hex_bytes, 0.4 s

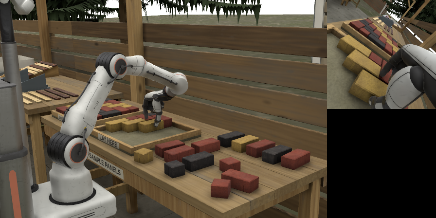R -83 561 2004, -17 96 23, -58 -29 77, 40, tips 21 23 177, 21 107 178, 9 62 105, -14 57 94, -31 55 85. Base. Camera 630, -1 25 97, 100 3 0

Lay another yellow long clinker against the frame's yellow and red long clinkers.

8048087FE800800800D678098117FC800800800800800800800800800800800800800800800
